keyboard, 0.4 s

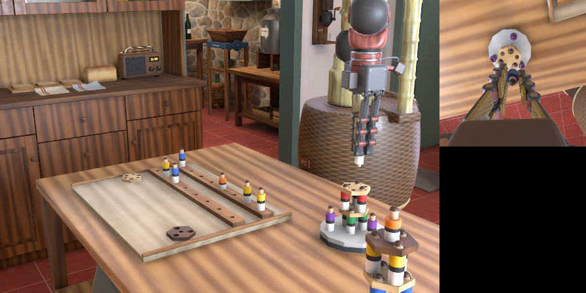R 302 319 1102, -1 100 0, -31 0 95, 18. Base. Camera 537, 0 28 96, 100 2 0

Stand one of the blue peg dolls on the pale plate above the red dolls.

> d9 f1 s8 x18
